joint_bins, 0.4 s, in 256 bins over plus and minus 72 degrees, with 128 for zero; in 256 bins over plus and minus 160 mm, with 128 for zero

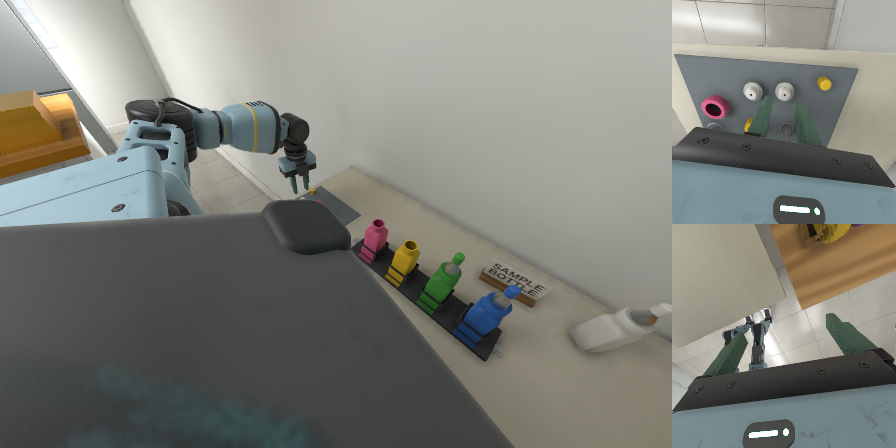R joints 122 80 -86 129 -80 100 -130, 352 -363 251, 0 -1 -100, 0 -100 1, 110. L joints 115 91 -111 80 93 -74 -100, 358 670 78, -1 0 -100, 100 2 -1, 32. Torso joints 446. Base. Head 58 47. Camera 133 68 560, 36 59 -73, 85 -52 0

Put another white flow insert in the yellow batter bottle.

128 128 128 128 128 128 128 255 124 126 126 126 130 135 127 74 128 128 128 128 128 128
